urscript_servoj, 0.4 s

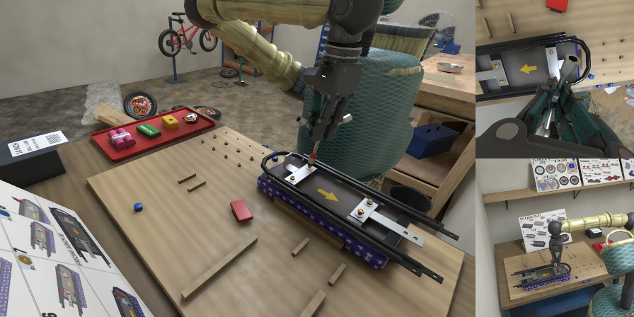R joints 123 13 92 104 -57 -91 -67, 519 180 171, 0 0 -100, -37 -93 0, 11. Torso joints 404. Camera 978 428 415, -55 -62 -56, -77 64 5
servoj([2.1407, 0.2216, 1.6085, 1.8068, -0.9954, -1.5941, -1.1635])
rq_move(229)
set_torso([0.404])

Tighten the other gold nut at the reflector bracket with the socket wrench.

servoj([2.1195, 0.2195, 1.6287, 1.8072, -0.9999, -1.6116, -1.2836])
rq_move(235)
